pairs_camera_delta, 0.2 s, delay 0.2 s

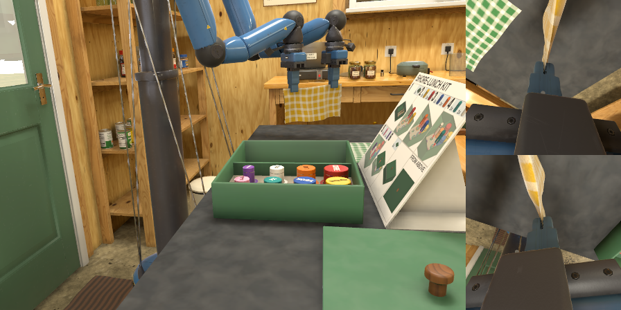R 213 -235 1377, 5 96 27, 38 23 -90, 2. L 371 -260 1439, 4 96 27, -38 -24 89, 2. Base. Camera 357, -5 -96 -27

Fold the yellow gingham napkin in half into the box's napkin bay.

R: position x=+0 y=+0 z=-1 grip=+1 | L: position x=+0 y=+0 z=-1 grip=+1 | base forward=+2 left=-41 turn_left=-13.8
